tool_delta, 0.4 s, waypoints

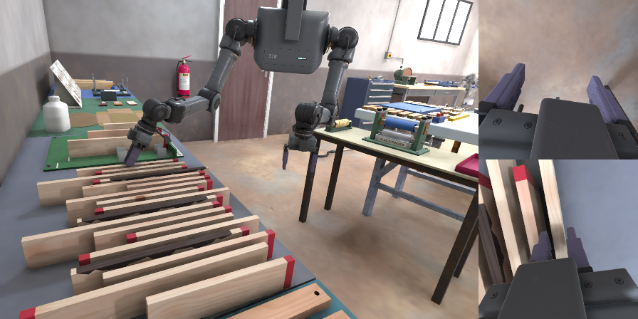R -372 400 962, -42 88 -21, -45 0 89, 26. L 254 393 1000, 0 100 0, -100 0 7, 94. Base. Camera 489, 3 35 93, 100 -7 0

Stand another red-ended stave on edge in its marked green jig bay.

R500500500500500500474 L500500500 B500500500
